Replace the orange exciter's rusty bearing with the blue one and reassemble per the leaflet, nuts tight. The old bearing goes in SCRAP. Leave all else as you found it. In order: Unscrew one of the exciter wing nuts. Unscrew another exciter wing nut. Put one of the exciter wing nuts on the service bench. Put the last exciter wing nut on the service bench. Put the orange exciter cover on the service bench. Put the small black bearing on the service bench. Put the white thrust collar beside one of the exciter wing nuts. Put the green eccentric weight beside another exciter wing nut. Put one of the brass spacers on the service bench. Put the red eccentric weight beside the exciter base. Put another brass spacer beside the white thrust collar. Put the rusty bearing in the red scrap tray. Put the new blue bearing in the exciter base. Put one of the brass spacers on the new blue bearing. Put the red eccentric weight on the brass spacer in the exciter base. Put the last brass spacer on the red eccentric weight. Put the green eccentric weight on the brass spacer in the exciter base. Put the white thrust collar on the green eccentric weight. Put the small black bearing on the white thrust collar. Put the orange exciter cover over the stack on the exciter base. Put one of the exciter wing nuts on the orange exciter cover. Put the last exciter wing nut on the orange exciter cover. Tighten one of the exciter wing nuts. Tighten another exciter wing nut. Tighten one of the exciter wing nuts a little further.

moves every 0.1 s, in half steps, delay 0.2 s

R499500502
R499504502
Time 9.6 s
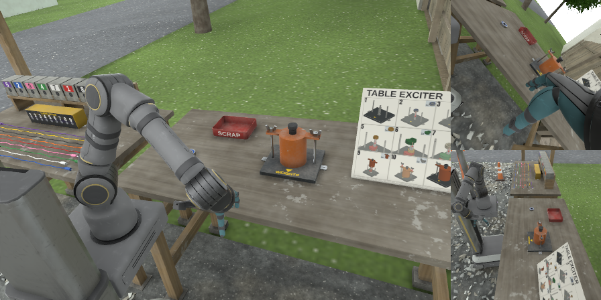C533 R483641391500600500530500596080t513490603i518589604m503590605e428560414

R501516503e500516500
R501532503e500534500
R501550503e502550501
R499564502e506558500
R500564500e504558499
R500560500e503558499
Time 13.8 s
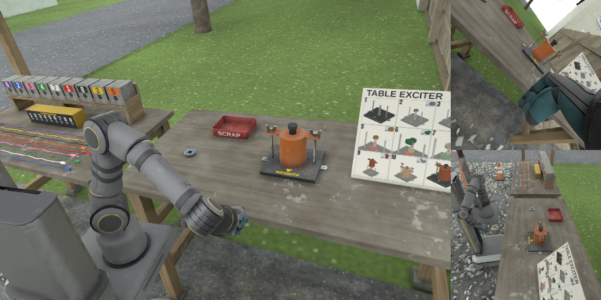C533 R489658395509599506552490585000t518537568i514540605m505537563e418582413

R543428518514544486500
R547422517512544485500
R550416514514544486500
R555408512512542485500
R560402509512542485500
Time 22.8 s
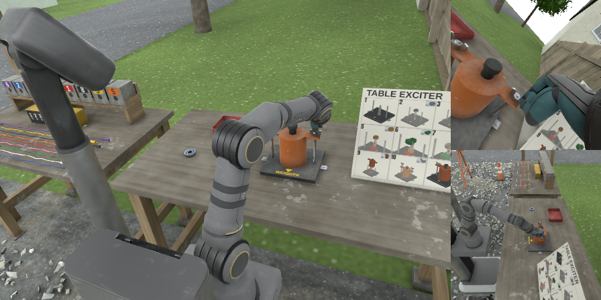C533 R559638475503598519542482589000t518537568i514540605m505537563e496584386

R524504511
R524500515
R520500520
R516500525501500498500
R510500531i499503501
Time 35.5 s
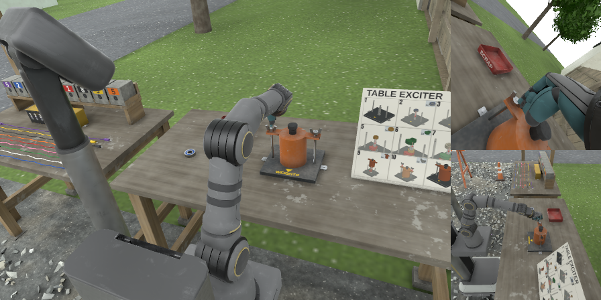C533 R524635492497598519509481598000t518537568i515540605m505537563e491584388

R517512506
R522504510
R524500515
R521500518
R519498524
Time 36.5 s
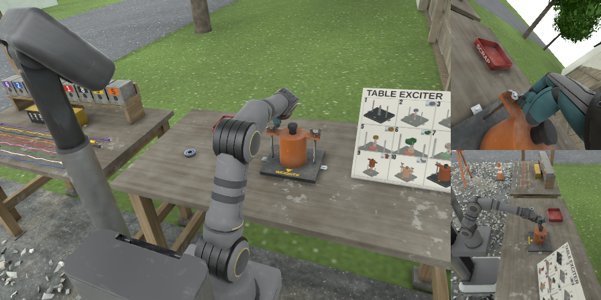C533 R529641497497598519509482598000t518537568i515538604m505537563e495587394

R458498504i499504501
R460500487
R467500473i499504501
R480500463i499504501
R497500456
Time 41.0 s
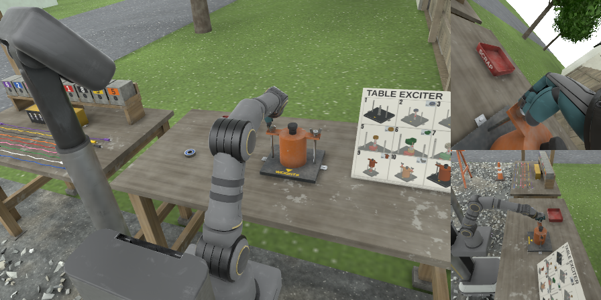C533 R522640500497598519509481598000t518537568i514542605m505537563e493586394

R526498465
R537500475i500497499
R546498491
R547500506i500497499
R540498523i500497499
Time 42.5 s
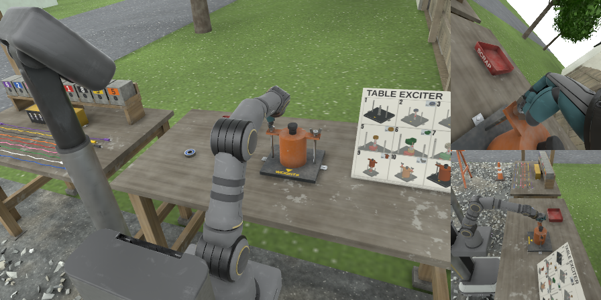C533 R523640501497598519509481598000t518537568i514542605m505537563e493587395

R511500459i500497499
R527500467
R537498480
R544498495i500498499
R545498510
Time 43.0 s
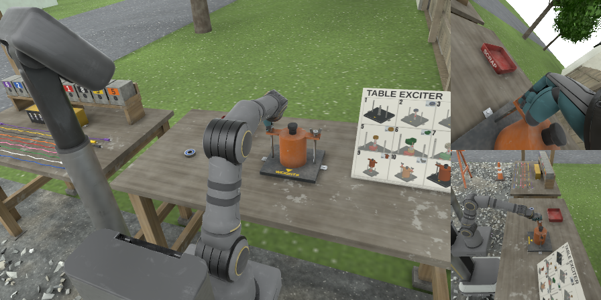C533 R522640494497598519509481598000t518537568i514542605m505537563e491584389

R537498526
R525500537i500501500
R506500543i500501500
R488500538
R474498529
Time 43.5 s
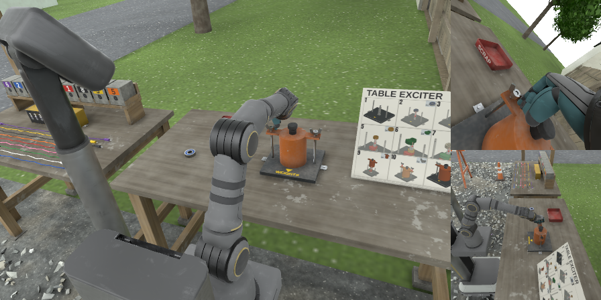C533 R529640495497598519509482598000t518536568i515537604m505537563e494586393

R464498517
R461498503
R462498488
R470500472
R484500462
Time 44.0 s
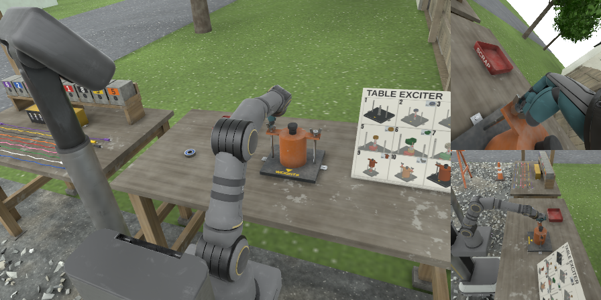C533 R524640501497598519509482598000t518536568i515537603m505537563e494587396

R501500458
R516498461
R530498470
R538498484
R540500502
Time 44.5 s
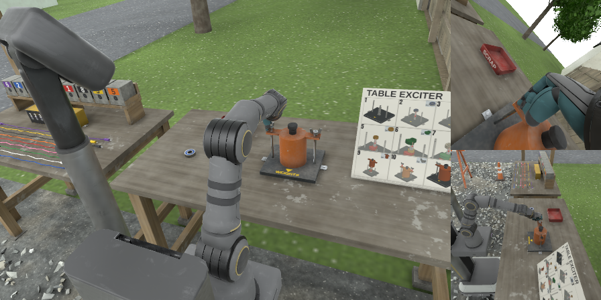C533 R521639494497598519509481598000t518536568i515537603m505537563e491584390

R536500513
R523500513
hold
hold
R502500501
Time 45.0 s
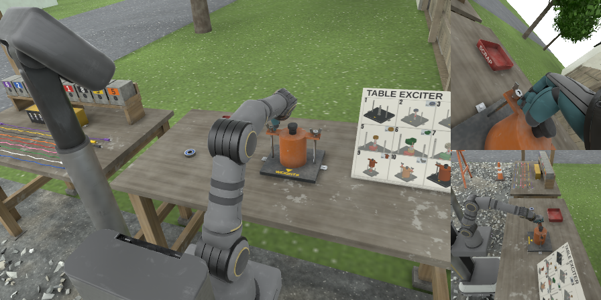C533 R528639494497598519509482598000t518536568i515537603m505537563e493585391

hold
hold
hold
R502484501
R500468500
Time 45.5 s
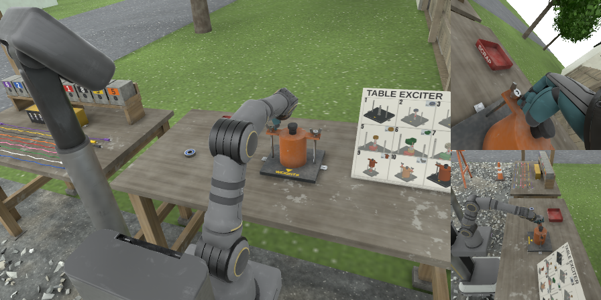C533 R528639494497598519509482598000t518536568i515537603m505537563e494585392

R499460502497504501500
R497464503492508499500
R493476508485516499500
R487486512481522499500
R484494515479526499500
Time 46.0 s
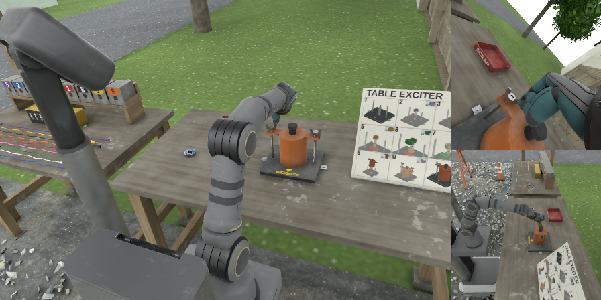C533 R528634494497598517511483598000t518536568i515537603m505537563e493585392

R484496515479526499500
R489496513482520498500
R492498510486516497500
R496498505
hold
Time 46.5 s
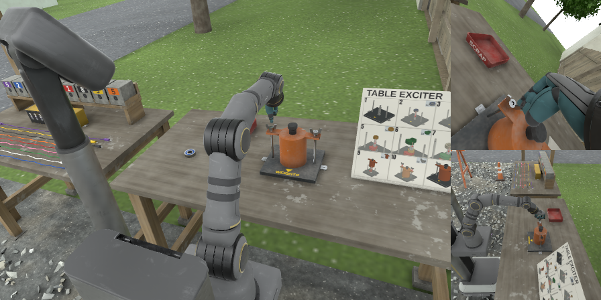C533 R525632497500600503527497596000t518536568i515537603m505537563e490587398

hold
hold
Ri499505502
Rt500501506i499512503m500500503
Rt498494525i499524505m500504519
Rt496473535i501535502m499521535
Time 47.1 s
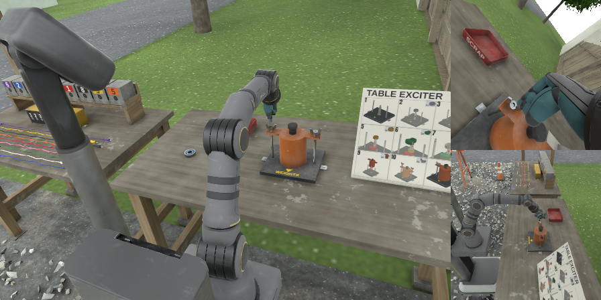C533 R525632497501600501530499595000t518536568i515538604m505537563e489587399

Rt496457528i505540499m499541536
Rt497461512i505529496m500547522
Rt499475500i505518496m502531506
Rm502517500
hold
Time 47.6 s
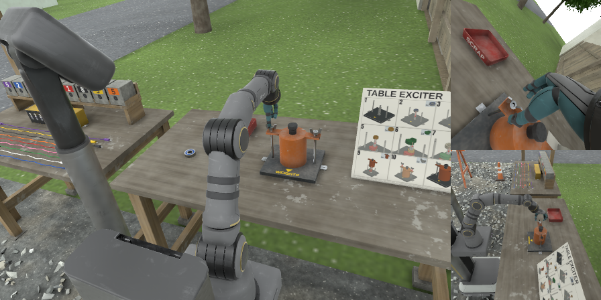C533 R525632497501600501530499595064t513500606i518580607m503573605e489587399

hold
Ri500503499
R500502500t500504501i500496500m500494500
R500510500499500502500t500510501i500490500m500488500
R500516500t499513501i500489500m500488500
R500520500497498501500t499513500i500493499m500488500
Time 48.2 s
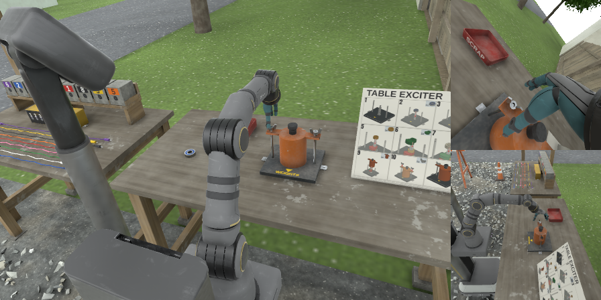C533 R525632497501600501530499595080t513491604i520586605m505588605e489587399

R500520500t500511500i500492499m500488500
R500522500t500511500i500489500m500488500
R500522500t500511500i500488500m500489500
R500522500t500510499i500496500m500496499
R500518500t500499500i500499500m500499500
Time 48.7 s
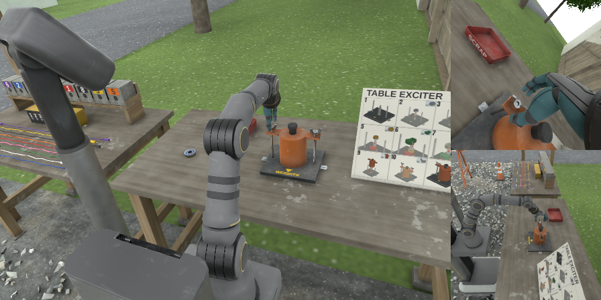C533 R524636497500600500529500596047t513509605i520569605m505568605e490588399

Rt500501500i500498500m500499500
Rt501514497i499491498m500493498
Rt500501500i500498500m500499500
Rt500498500m500500501
hold
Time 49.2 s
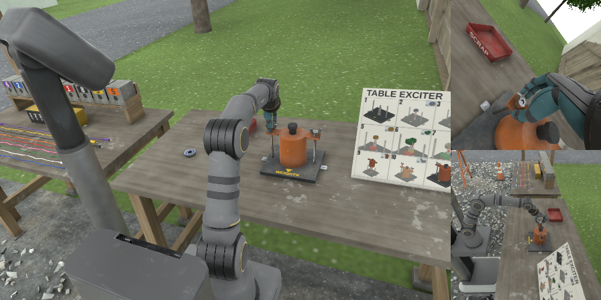C533 R524639497500600499529501596030t513519604i520561605m505561604e490588399

Rt500500501i500498500m500499500
Rt500504500i500495500m500495500
Ri500495500
Rt500505500i500495500m500495500
Rt500504500i500495500m500495500
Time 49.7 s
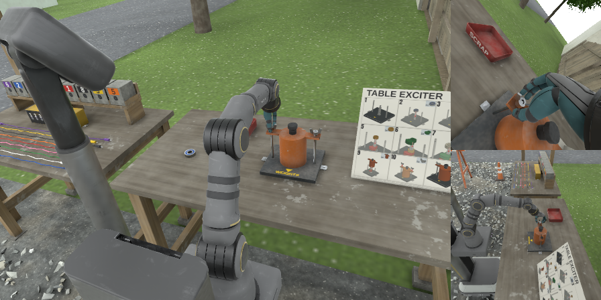C533 R524639497500600499529501596028t513519605i520559605m505560605e490588399

Rt500504500i500495500m500495500
Rt500504500i500495500m500495500
Rt500504500i500495500m500495500
Rt500499500i500494500m500495500
Rt500504499i500498499m500499499
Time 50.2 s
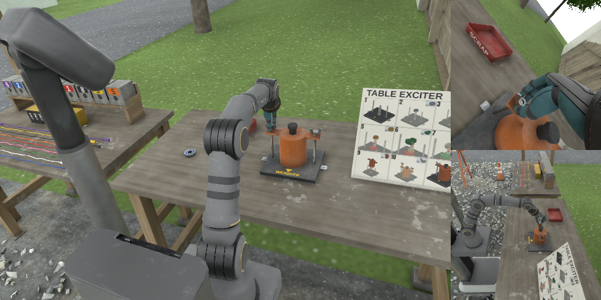C533 R524639497500600499529501596014t513525605i520551606m505552605e490588399

Rt501509497i499497498m500497498
Rt501513496i499496497m500496497
Rt501511497
Ri499494498m500494498
hold
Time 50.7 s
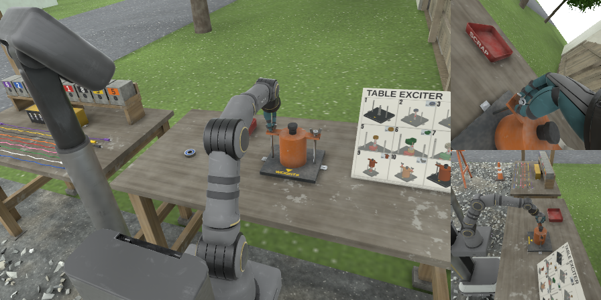C533 R524640497500600499529501596011t513526604i520550605m505551605e490588399

hold
hold
R502488501
R503478499t500509498i499496499m499496498
R501466498t500508498i499497499
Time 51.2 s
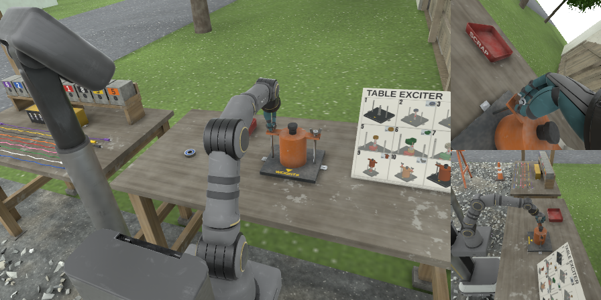C533 R524639497500600499529501596011t513526604i521549605m506550605e490588399

R498462495t500507498
R483470483500502500500m500497498
R466484471500504500500t501506499m500497499
R443508452499506502500i499498500
R429530438500508500500t501506499m500497499
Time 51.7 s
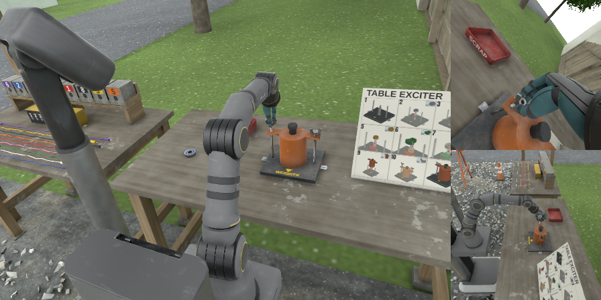C533 R524634496500600499529501596011t513526604i520550605m505550605e489587398

R420550428499508502500t500504499m500498499
R417562425500508500500
R418574427499508502500
R423584431500508500500t500505498
R431596439499508502500t500506498m500497499
